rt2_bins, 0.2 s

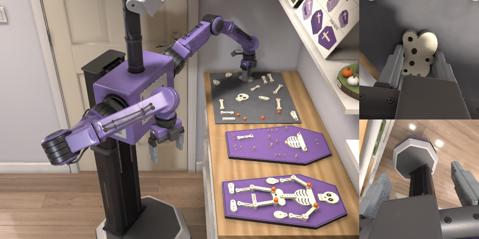R 343 -267 286, 0 0 -100, -38 -93 0, 94. L 254 772 20, 0 0 -100, -10 -99 0, 46. Base. Camera 866 -1117 1146, -39 71 -59, 88 48 -1

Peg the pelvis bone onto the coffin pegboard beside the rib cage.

0 128 128 128 128 128 128 0 128 128 129 128 128 128 158 128 128 128
